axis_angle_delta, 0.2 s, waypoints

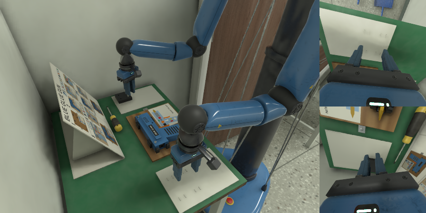R 496 -280 874, 0 1 -100, 89 46 1, 19. L 446 215 863, 0 0 -100, 99 12 0, 56. Base. Camera 660 542 1432, -28 -73 -62, -93 37 -1

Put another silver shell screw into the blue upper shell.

right position: -0.2 -4.5 -0.6; rotation: -0.07 0.03 1.00 7.0
left position: 0.0 0.0 0.0
base: 0.0 0.0 0.0
